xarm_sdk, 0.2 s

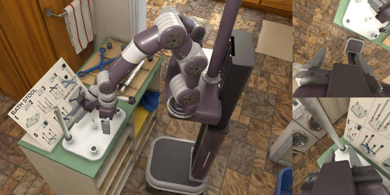R 571 222 981, 54 61 -58, 67 -73 -14, 45. L 343 327 1162, 4 5 -100, 1 -100 -5, 94. Base. Camera 100 887 2051, 10 -62 -78, -98 -18 1
right.set_servo_cartesian([570.6, 221.5, 980.7, -166.3, -53.0, 31.3])
right.set_gripper_position(408)
left.set_servo_cartesian([342.7, 327.1, 1162.3, -177.1, -2.3, 0.7])
left.set_gripper_position(850)
base.move(0.0, 0.0, 0.0)

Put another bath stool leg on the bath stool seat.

right.set_servo_cartesian([546.3, 160.9, 969.5, -148.4, -40.5, 6.5])
left.set_servo_cartesian([342.7, 326.8, 1162.6, -177.0, -2.4, 0.7])
base.move(0.1, -0.1, 0.0)
